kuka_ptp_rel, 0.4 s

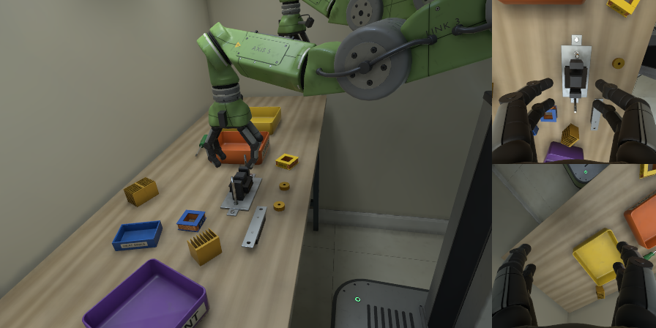R joints 35 -19 86 50 110 160 17, 408 -431 229, 0 0 -100, 55 84 0, 126, tips 18 -74 147, 18 74 147, -18 74 147, -18 -74 147. L joints -22 -19 74 44 42 -123 66, 464 45 104, 0 0 -100, -100 -3 0, 64, tips 19 40 146, 18 -40 146, -18 -40 146, -18 40 146. Torso joints 782. Base. Camera 212 621 435, 32 -81 -49, -95 -31 -11

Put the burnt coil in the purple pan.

R: PTP_REL {A1 0.09, A2 -0.06, A3 0.00, A4 0.06, A5 0.06, A6 -0.02, A7 -0.05}
L: PTP_REL {A1 -0.80, A2 2.33, A3 -8.08, A4 -0.62, A5 -5.55, A6 9.74, A7 -4.51}
L: GRIP(56.5)
L: SET_thumb({thumb_x 0.0, thumb_y -5.9, thumb_z 0.0})
L: SET_index({index_x 0.0, index_y 5.8, index_z 0.0})
L: SET_middle({middle_x 0.0, middle_y 5.8, middle_z 0.0})
L: SET_ring({ring_x 0.0, ring_y -5.8, ring_z 0.0})
